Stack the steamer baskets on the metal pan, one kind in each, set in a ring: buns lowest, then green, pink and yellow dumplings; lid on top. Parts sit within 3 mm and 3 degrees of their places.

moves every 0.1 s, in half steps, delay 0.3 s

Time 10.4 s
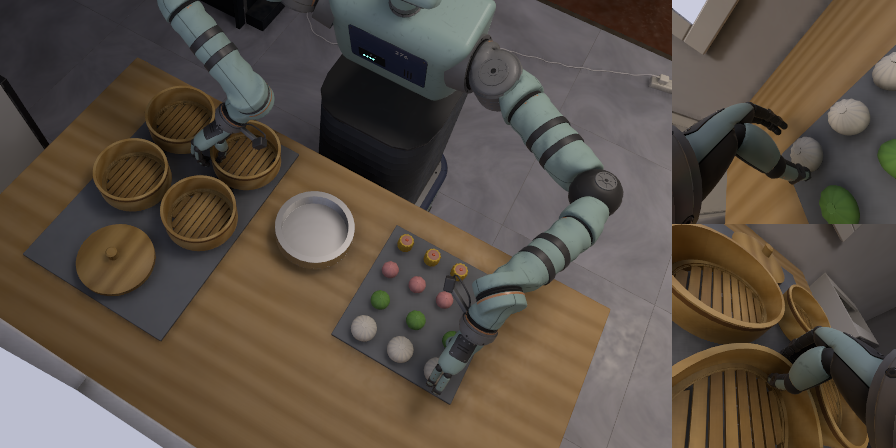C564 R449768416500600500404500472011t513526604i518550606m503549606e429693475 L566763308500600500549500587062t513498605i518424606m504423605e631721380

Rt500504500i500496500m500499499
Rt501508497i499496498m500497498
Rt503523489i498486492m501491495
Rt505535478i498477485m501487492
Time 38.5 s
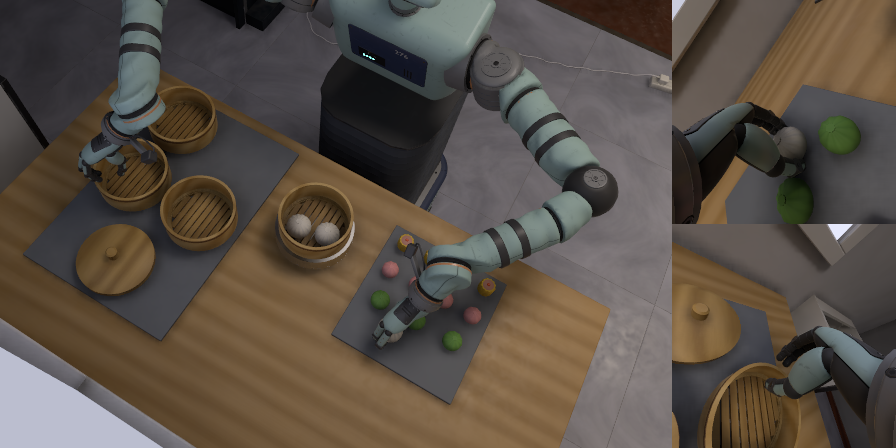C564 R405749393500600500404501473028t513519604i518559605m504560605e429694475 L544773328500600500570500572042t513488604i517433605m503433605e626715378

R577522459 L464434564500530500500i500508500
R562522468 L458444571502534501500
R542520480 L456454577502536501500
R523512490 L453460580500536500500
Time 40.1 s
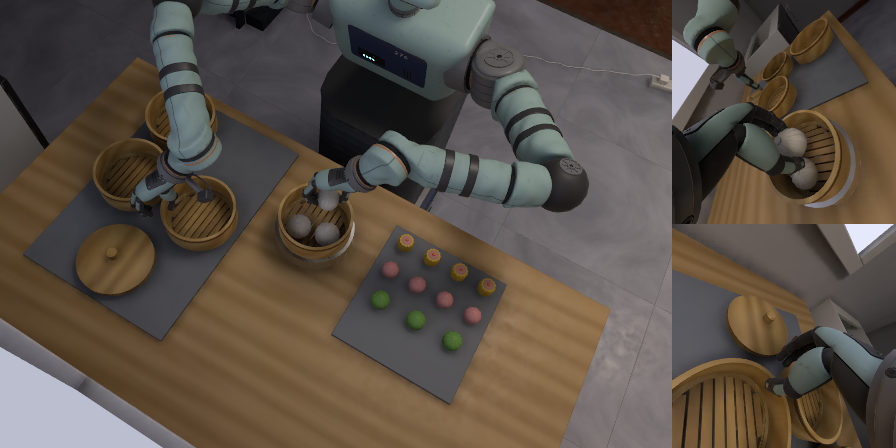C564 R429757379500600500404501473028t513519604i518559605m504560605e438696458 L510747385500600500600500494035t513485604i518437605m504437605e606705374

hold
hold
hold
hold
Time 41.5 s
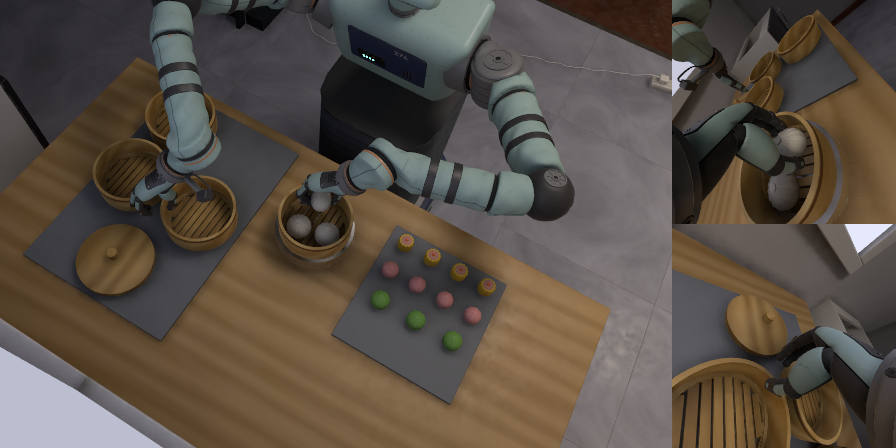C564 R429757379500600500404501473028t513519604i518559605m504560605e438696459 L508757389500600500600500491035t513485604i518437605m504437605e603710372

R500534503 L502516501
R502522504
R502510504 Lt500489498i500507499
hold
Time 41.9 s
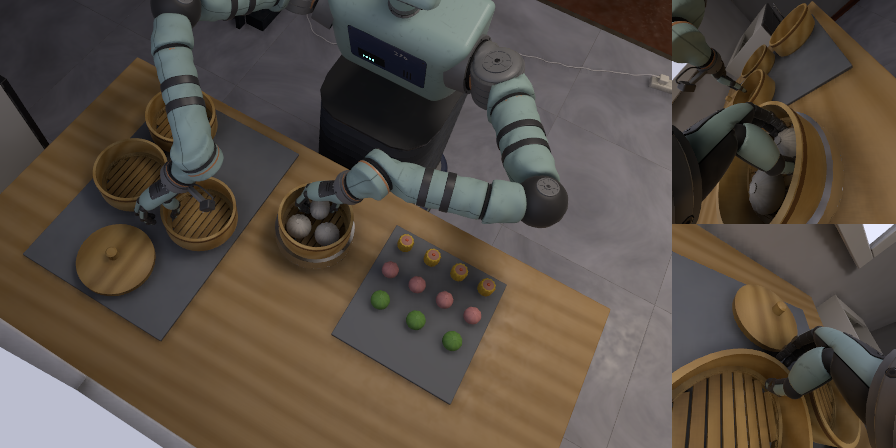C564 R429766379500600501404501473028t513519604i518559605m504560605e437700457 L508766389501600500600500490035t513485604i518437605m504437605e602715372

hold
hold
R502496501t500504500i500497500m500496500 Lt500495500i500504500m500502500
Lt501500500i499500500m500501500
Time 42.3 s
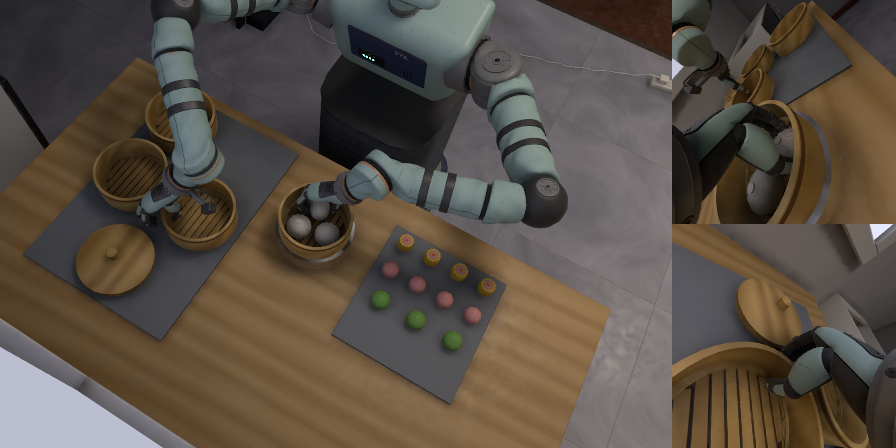C564 R429769379500600500404501473028t513519604i518559605m504560605e437702457 L508766389500600500600500490035t512485604i518437605m504437605e602715372

Rt500504500i500497500m500496500 Lt500501500i500499500m500499500
Rt500503500i500497500m499496500 Lt500501500i500498500m500498500
Rt500503500i500497500m499496500 Lt500501500i500498500m500497500
Rt500503500i500497500m500496500 Lt500502500i500497500m500497500
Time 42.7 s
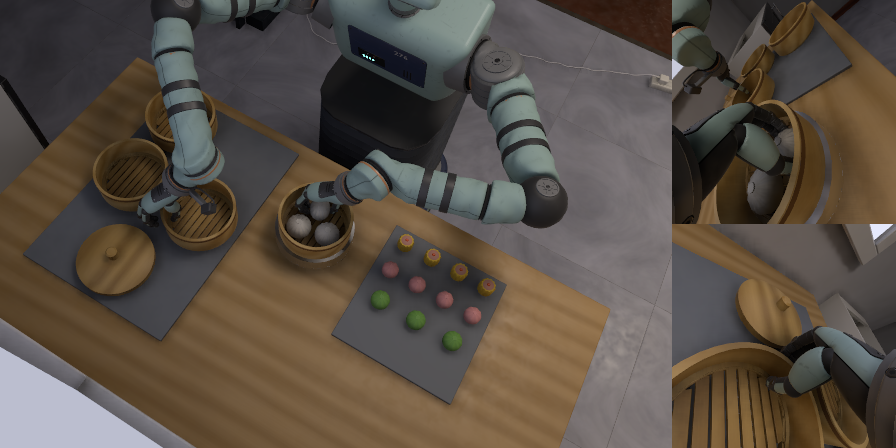C564 R429769379500600500404501473022t513522604i518557605m504556605e437702457 L508766389500600500600500490037t513486605i518436606m504437605e602715372

Rt500503500i500497500m500496500 Lt500508500i500491500m500492500
Rt500503500i500497500m500496500 Lt500509500m500491500
Rt500503500i500497500m500495500 Lt500506500
Rt500503500i500496500m500495500
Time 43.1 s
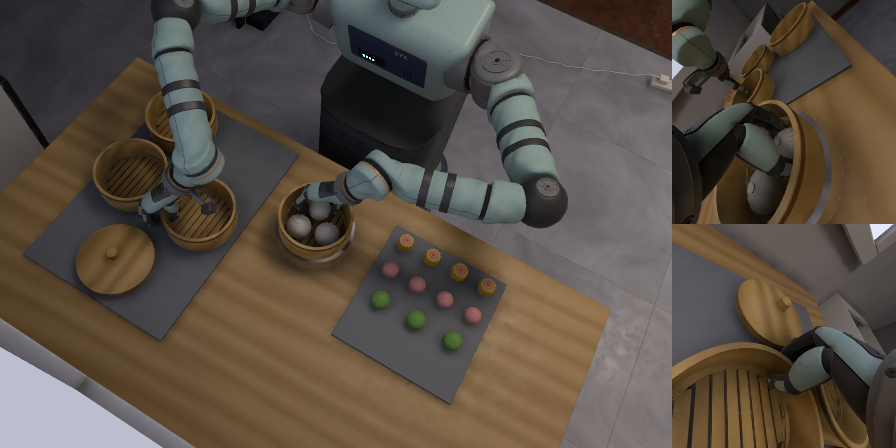C564 R429769379500600500404501473015t513525604i518553605m503552605e437702457 L508766389500600500600500490043t513489605i518433606m504433605e602715372

Rt500503500m500495500
Rt500503500i500496500m500495500
Rt500504500i500496500m500501500
Ri500496500
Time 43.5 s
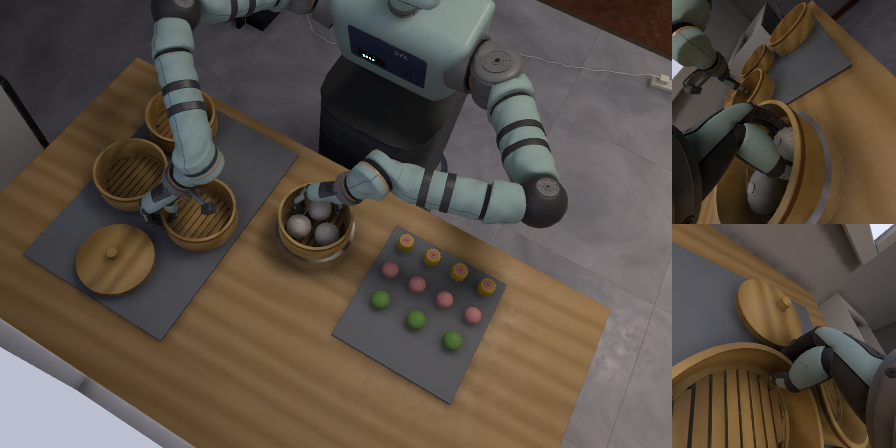C564 R429769379500600500404501473007t513529604i518549605m503546605e437702457 L508766389500600500600500490057t512496605i518426606m503425605e602715372

Rt499499500i500496500
Rt500507498i500496499m500496499
Rt502523490i499486493m501490496
Rt505535479i498478486m501486493
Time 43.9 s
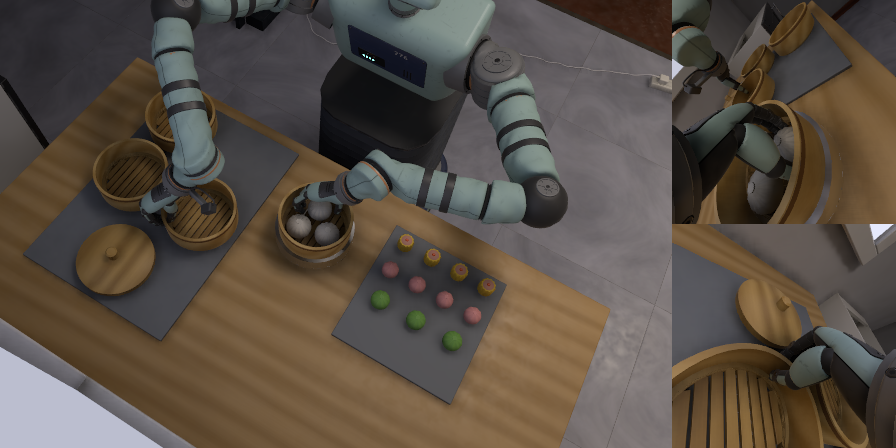C564 R429769379500600500404501473003t513531605i518546605m503546605e437702457 L508766389500600500600500490058t512496605i518426606m503425605e602715372

Rt506538475i497476484m501487492 L500484503
Ri495477485m500486492 L500460503
Ri497476485 L504432501
L508408496500498500500
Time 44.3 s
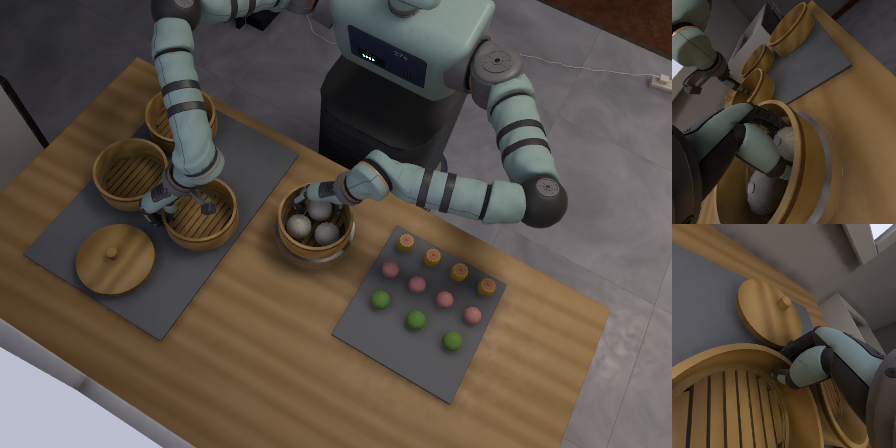C564 R429769379500600500404501473000t513533604i519543604m504544605e437702457 L508766389500600500600500490058t512496605i518426606m503425605e602715372

L524408480500492500500
L548428457500482500500
L565456439500472500500
L572480430500466500500
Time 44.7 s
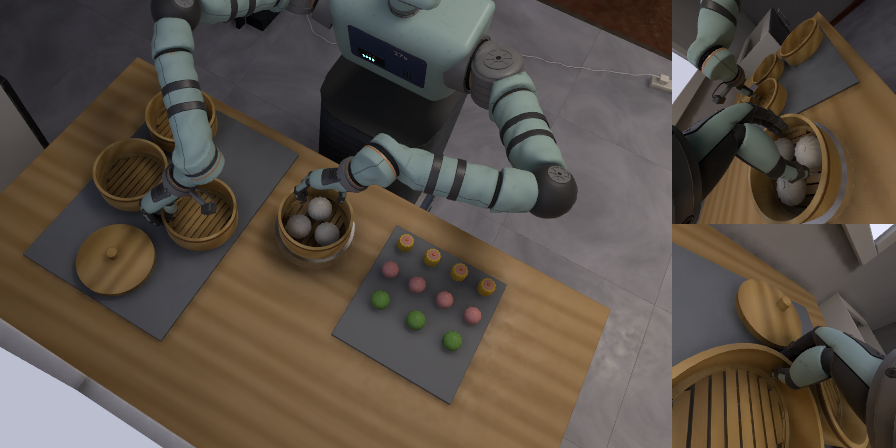C564 R429769379500600500404500473000t513533604i518544604m505544605e437702457 L509750387500600500600500492058t512496605i518426606m503425605e604708373

L575496427500464500500
L576508428498462499500
L575514429498462499500e555498527
L574518431498462499500
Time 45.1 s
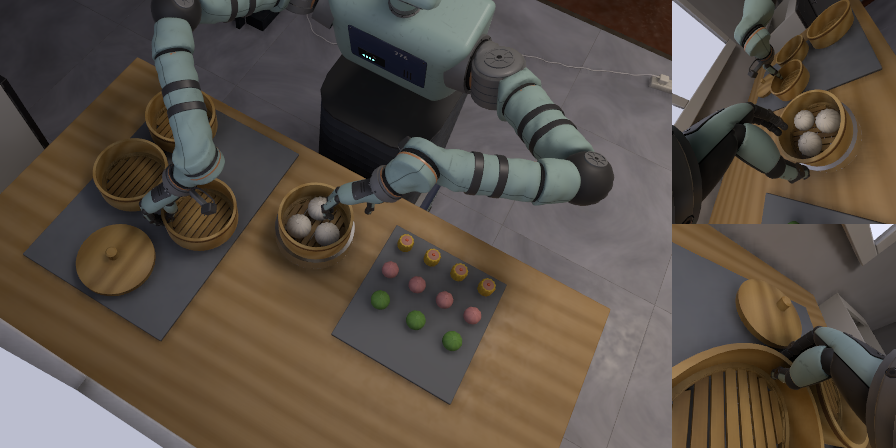C564 R429769379500600500404500473000t513534604i518544604m505544605e437702457 L523742373500600500599500514058t512496605i518426606m503425605e618703377

L572522430500462500500
L572526430500462500500
L571528431498460499500
L573530433498460499500
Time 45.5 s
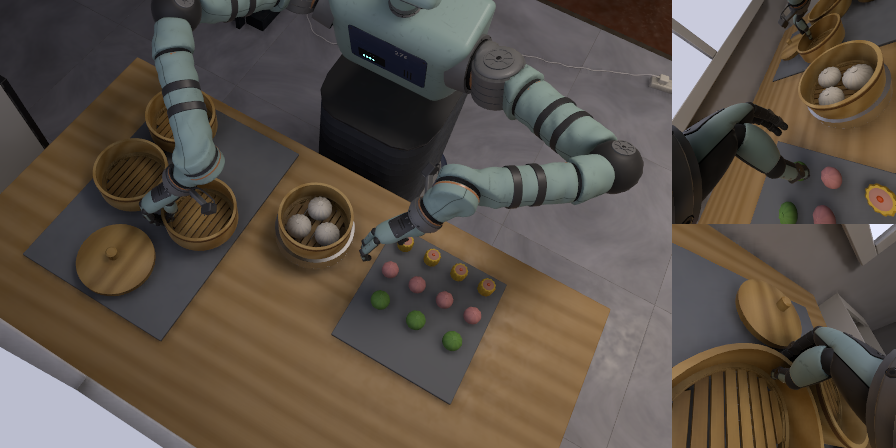C564 R429769379500600500404500473000t513534604i518544604m505544605e437702457 L540746357500600500591500542058t512496605i518426606m503425605e632703384

L570530433498462499500
Rt507537475m500485491 L570532433498462499500
L568534434498466499500
L565534439498476499500
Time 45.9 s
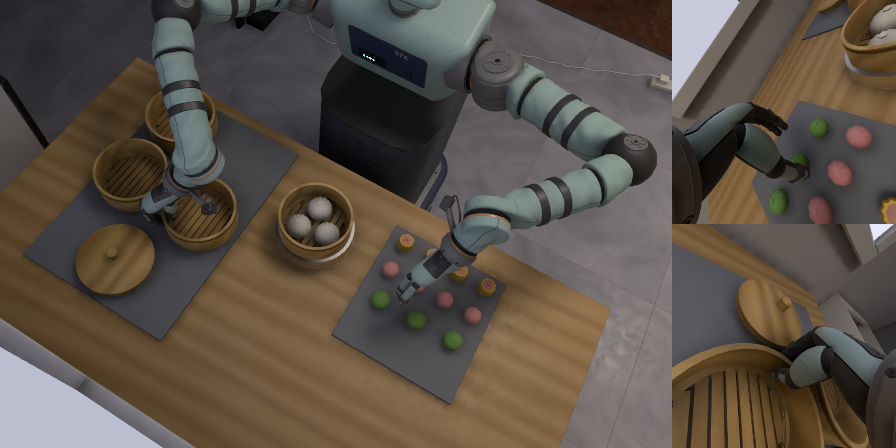C564 R429769379500600500404500473000t513534604i518544604m505544605e437702457 L556753341500600500575500567058t512496605i518426606m503425605e640705389

L551530449498484499500
L536524465
L519514482
L507502495
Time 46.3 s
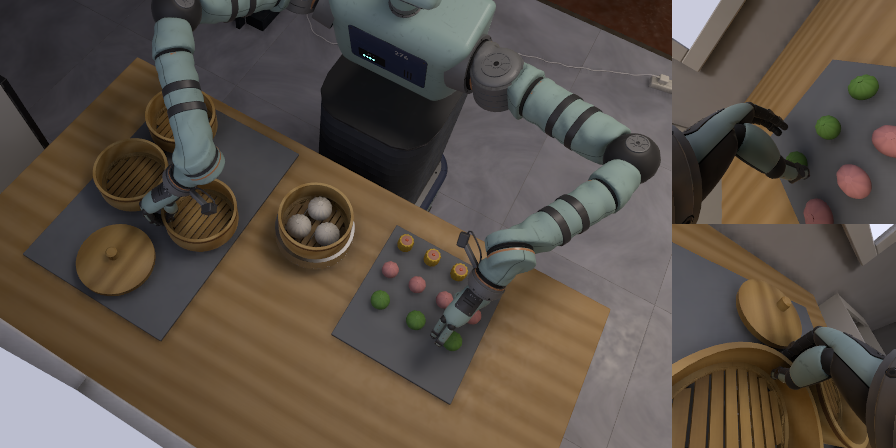C564 R429769379500600500404500473000t513533604i518544604m503543605e437702457 L570762327500600500558500581058t512496605i518426606m503425605e643707391

hold
hold
hold
hold
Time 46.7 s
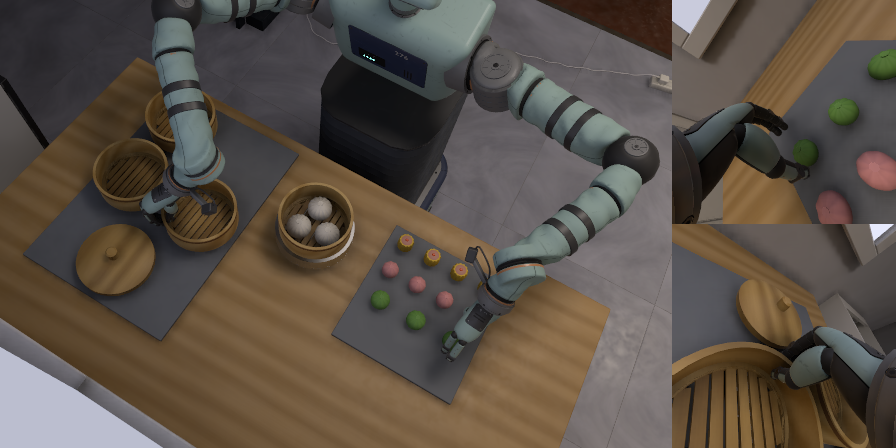C564 R429769379500600500404500473000t513533604i518544604m503543605e437702457 L574765323500600500557500582058t512496605i518426606m503425605e643708391

hold
R497496503 L497496503
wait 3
R500474503
R502446504
R510420503
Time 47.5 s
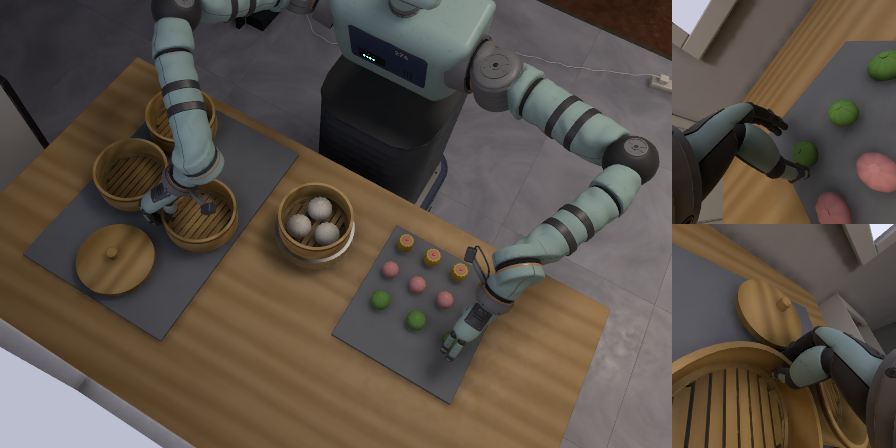C564 R429769379500600500404500473000t513533604i518544604m503543605e437702457 L574765323501600500557500582058t512496605i518426606m503425605e643708390

R524404502t507537475m501487492
R547408499
R571424498500500500500
R588442496
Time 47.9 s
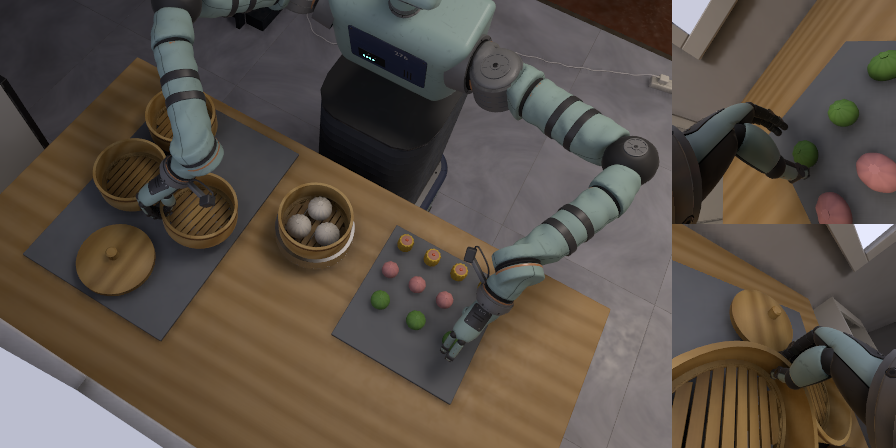C564 R430759379500600500404500473000t513533604i518544604m503543605e438697458 L574765323501600500557500582058t512496605i518426606m503425605e643708390

R596456496
R602470495
R605480495
R605488495
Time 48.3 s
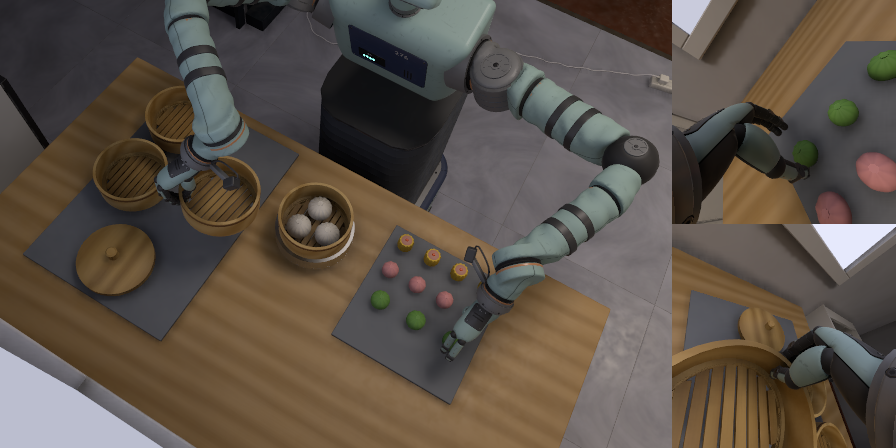C564 R444742378500600500404500473000t514533604i518544604m505543605e445687457 L574765323501600500557500582058t512496605i518426606m503425605e643708390

R603492496e554502462
R598500497
R586504495
R564506498
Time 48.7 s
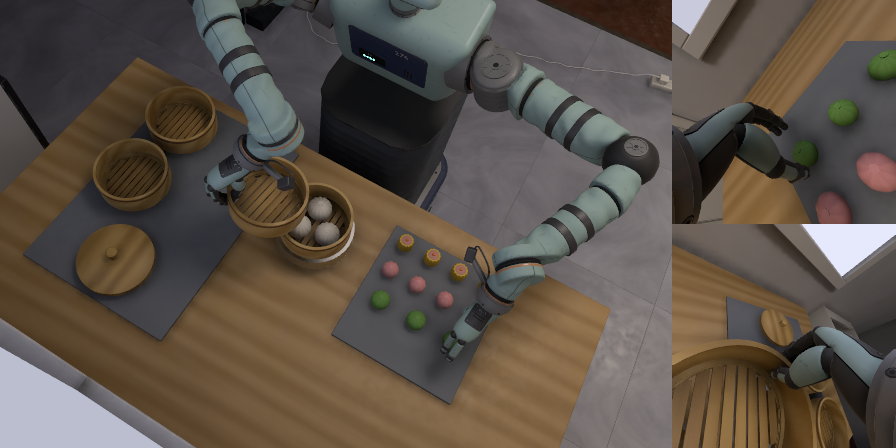C564 R467738376500600500404500473000t514533604i518544604m505543605e457682450 L574765323501600500557500582058t512496605i518426606m503425605e643708390

R540506501
R517502504
R503498503
hold
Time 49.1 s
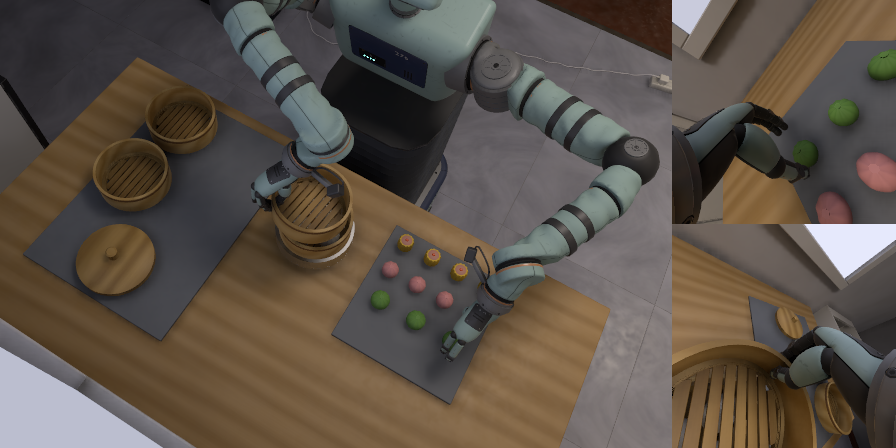C564 R486739375500600500404500473000t514533604i518544604m505543605e468683444 L574765323500600500557500582058t512496605i518426606m503425605e643708390

hold
Rt507537475
hold
Rt506537475
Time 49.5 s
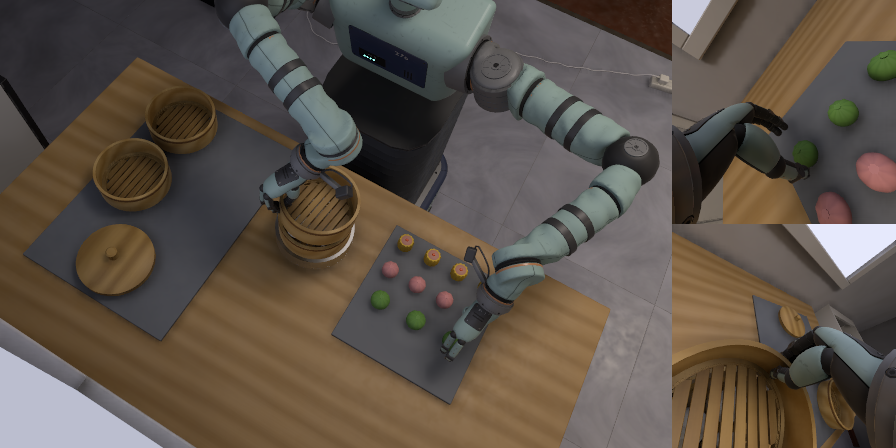C564 R488740375500600500404500473000t514533604i518544604m505543605e469683443 L574765323501600500557500582058t512496605i518426606m503425605e643708390

Rt505537475
hold
hold
hold
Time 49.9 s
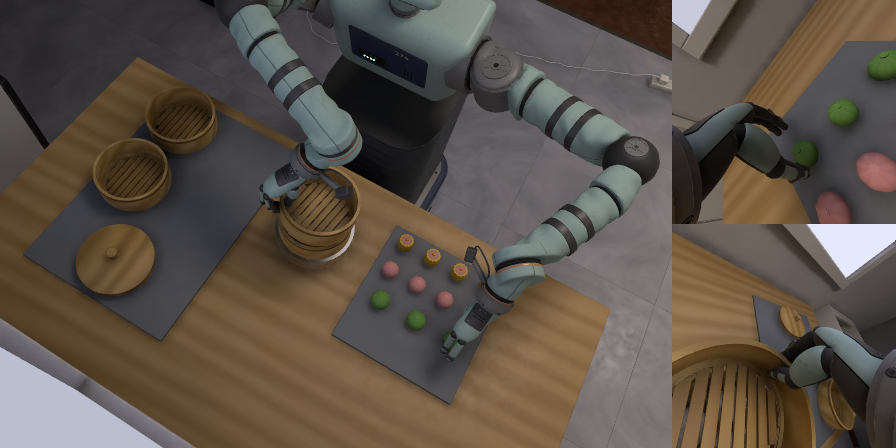C564 R488740375500600500404500473000t514533604i518544604m505543605e469683443 L574765323500600500557500582058t512496605i518426606m503425605e643708390

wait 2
R499500504499494502500 L501516506500498500500t500499500m500501500
R499502504499490502500 L502536507500498503500t501489500i500506500m500504500
R500506503500488503500 L501540506t500499500i500501500m500502500e495508493
R499510502500488503500 L499530504500500500500t500493500i500505500m500503500e490506490
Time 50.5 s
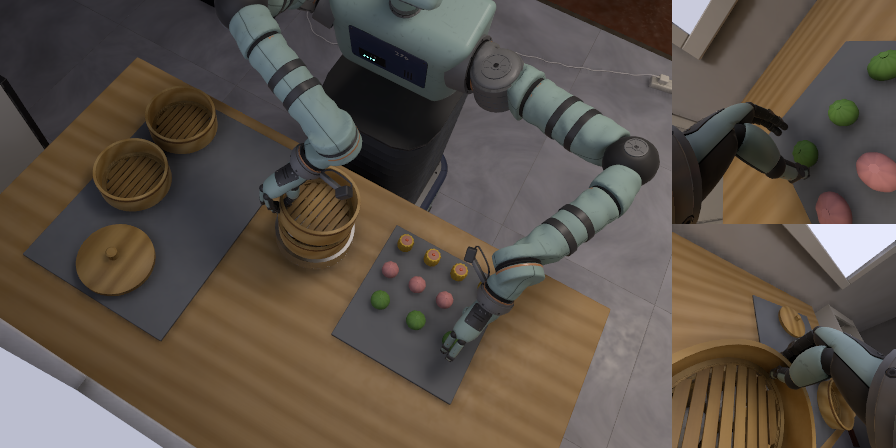C564 R488740375500600500404500472000t514533604i518544604m505543605e469683443 L574765323500600500557500582058t512496605i518426606m503425605e643708390

R497512503500492503500 L499516504t500502500i500501500
R499516504
R500516503 Li500499500
R500516503
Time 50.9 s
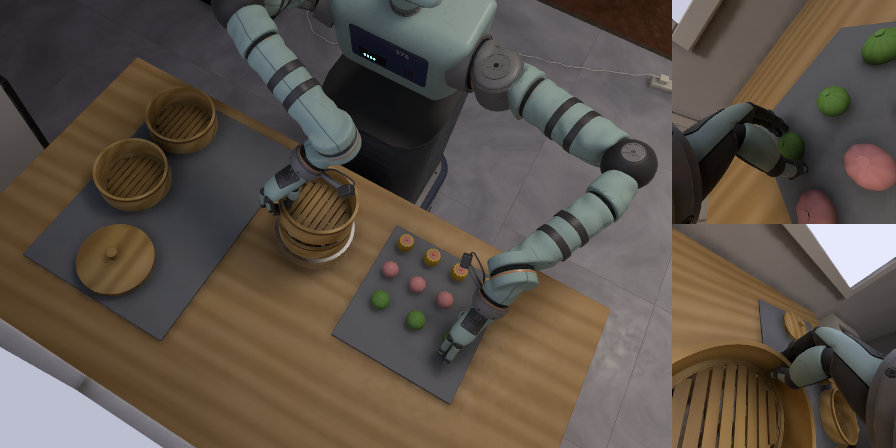C564 R488742375497600500407497464000t514533604i518544604m505543605e468683443 L574773324500600500556500583048t513490605i518430606m504428605e642710390

R499512504500500497500
R497508503
R500506503501500496500
R500506503501500493500
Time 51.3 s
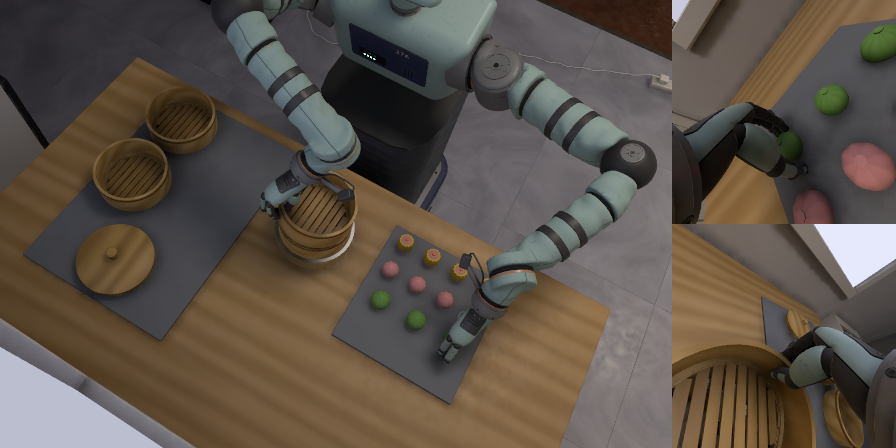C564 R488747375497600500407497463000t514533604i518544604m505543605e467685442 L574774324500600500556500583050t513492605i518430606m504429605e642710389

R499506504502500491500
R497506503502498491500
R497506503501498493500
R497504503502500494500
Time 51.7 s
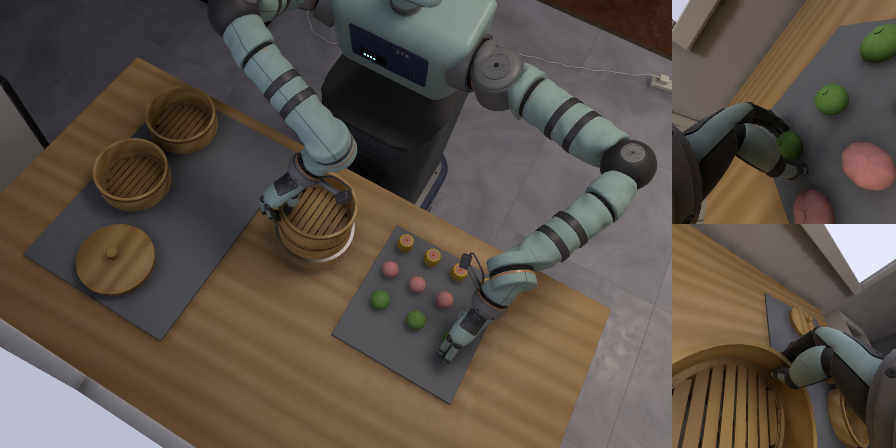C564 R488749375501600501407501464000t514533604i518544604m505543605e466687442 L574774324500600500556500583050t513492605i518429606m504429605e642710389

R497502503
R496500502500500497500
R497500503500500497500 L500496503
hold
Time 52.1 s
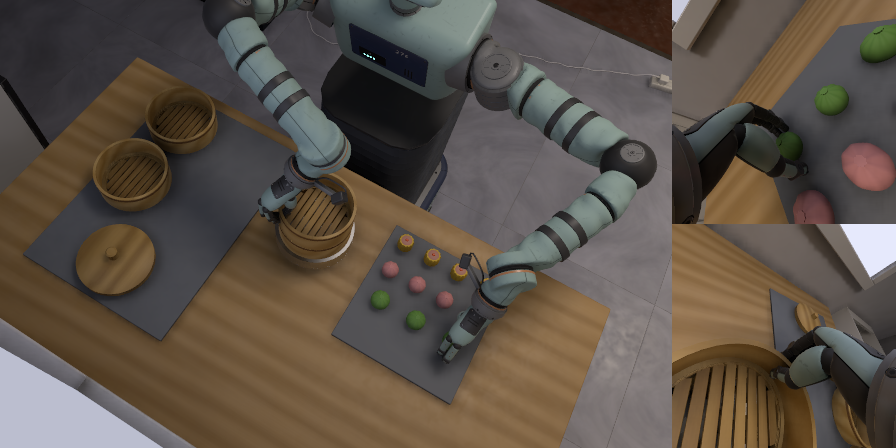C564 R488751375506600503407506463000t514533604i518544605m505543605e463689442 L574774324500600500556500583050t513492605i518429606m504429605e642710389

hold
Rt503521491i499487494m500493497 Lt500496500i500505500m500506500
Rt500501500i500500501m500499500 Lt500490500i500511500m500511500
Rt500499500i501501500m500501500 Lt500489500i500511500m500512500
Rt500499500i501501500m500502500 Lt500490500i500505500m500505500
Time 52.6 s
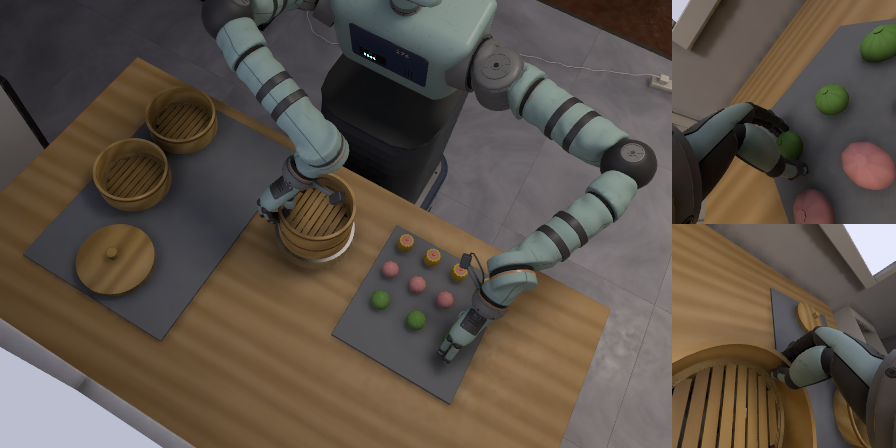C564 R488751375507600502407507463000t514533604i518544604m505543604e463689442 L574774324500600500556500583050t513492605i518429606m504429605e642710389

Rt500499499i500502499m500502499 Lt500500499i500502500
Rt500498499i500502499m500503499 Lt500496499i500504499m500501499
Rt499492500i500510500m500510500 Lt500492498i500507498m500503499
Rt499488500i500513500m499514501 Lt501489498i500508498m500503499
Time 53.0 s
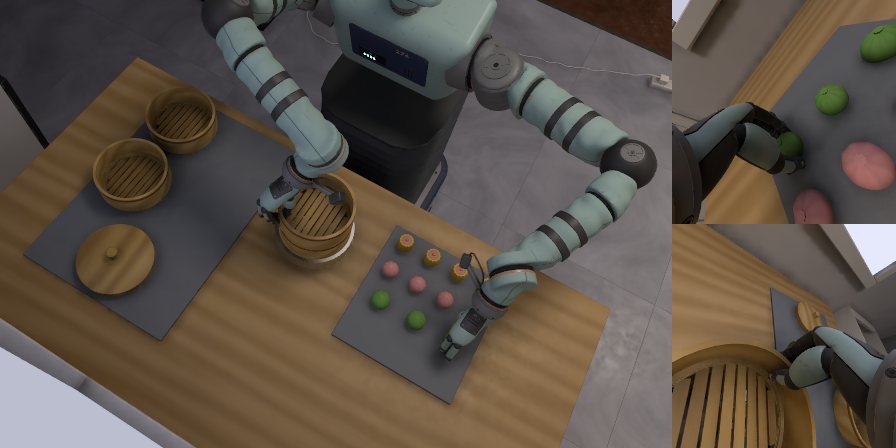C564 R488751375507600503407508463002t514530604i518546605m505544605e463689442 L574774324500600500556500583033t513485605i518439606m503439606e642710389

Rt499491501i500510501 Li500506499m500503499
Lt501489498i499507499m500504499
Lt501491499
Ri500501500
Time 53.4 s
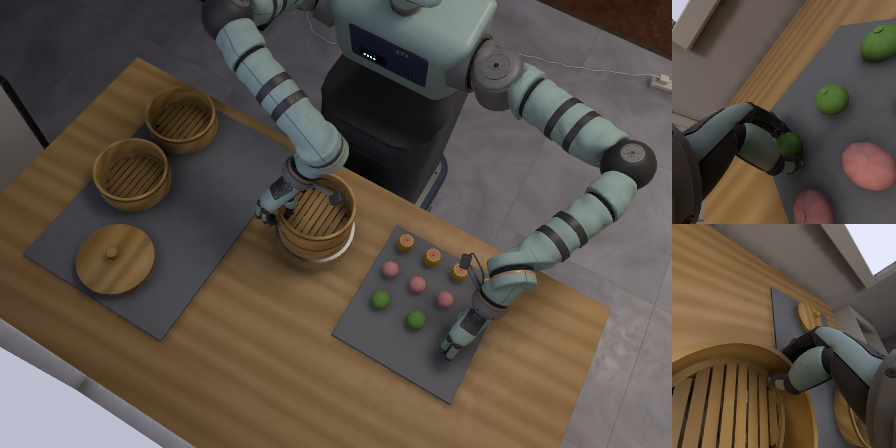C564 R488751375507600503407508463017t513524604i518554605m505553605e463689442 L574774324500600500556500583031t513484604i518441605m503440605e642710389

Li500506499
hold
R499484502 L497482503
R500460503 L497458503t500490498i500507498m500504499
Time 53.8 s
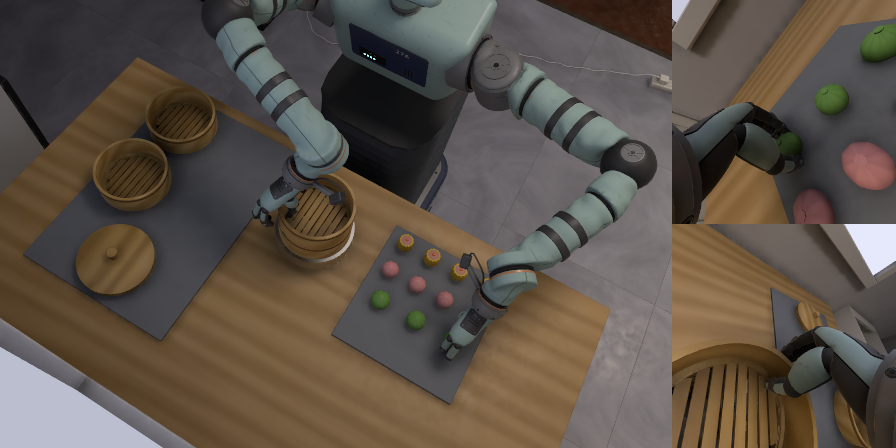C564 R488751375507600503407508463028t513519605i518559605m504559605e463689442 L574774324500600500556500583028t513482604i517441605m503441605e642710389

R495440509 L484438513500496500500
R485430516 L462424531500490500500
R465440531e475478528 L441420545500484500500t501489498i500507499
R440462552499502502500 L427430552500476500500
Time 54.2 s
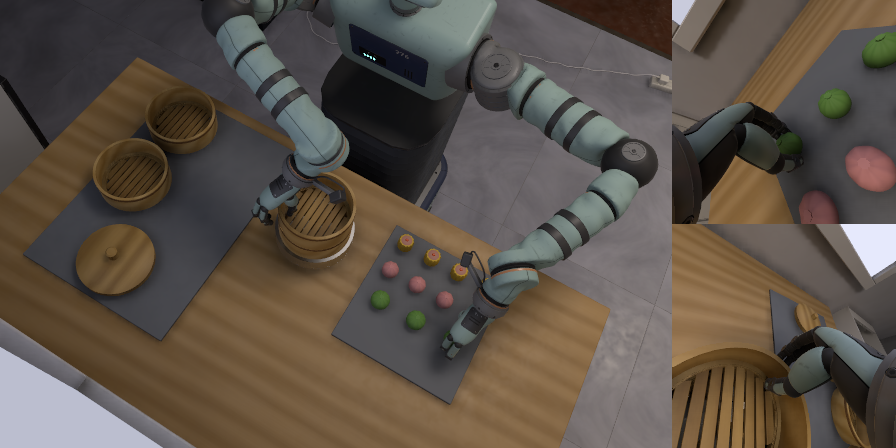C564 R488748375507600503407508463028t513519605i518560605m504559605e463687443 L574770324500600500556500583027t513481604i518442605m503442605e643709390

R422484565500504503500 L419438555501470498500e450480470
R415498570500504503500 L419444558501468498500
R415506573500504503500 L418450560500468500500
R417512571500504503500 L417454561500468500500
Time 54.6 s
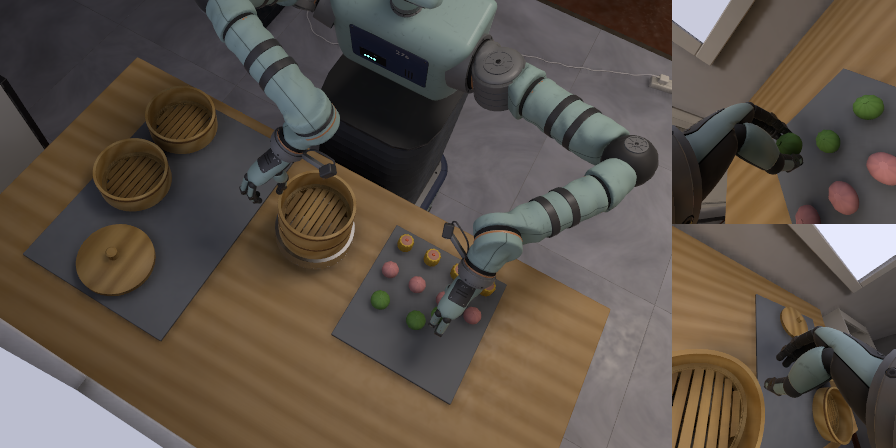C564 R481736381507600502407507463028t513519605i518560605m504559605e457681451 L563755332499600500545500589026t512481604i518443605m503442605e639706388

R417518571500504503500 L416456563500468500500
R417522571500504503500 L414460562500468500500
R418522570500504503500 L411464562500466500500
R418524570500504503500 L412468565500466500500
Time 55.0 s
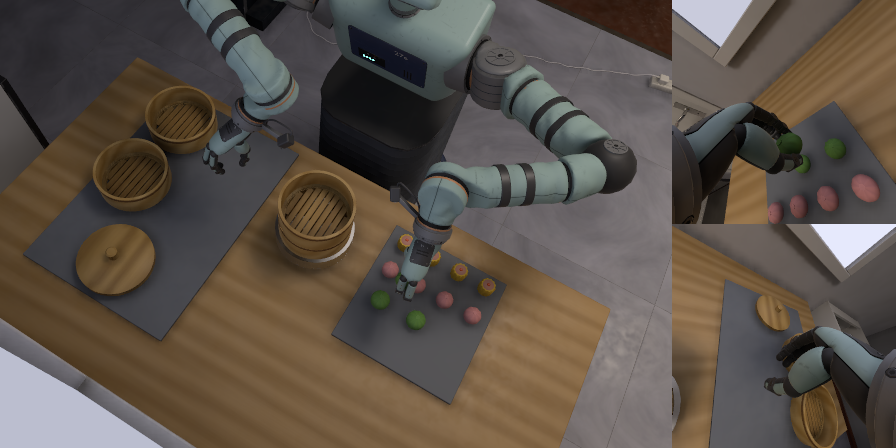C564 R462737396505600501406505466028t513519605i518560605m504559605e442680467 L545744344499600500522500597026t512481604i518443605m503442605e624700381

R418526570500504503500 L413472563500468500500
R421526570500504503500 L413478563500468500500
R422528568500504503500 L412486565500470500500
R423530566500504503500 L412494565500474500500
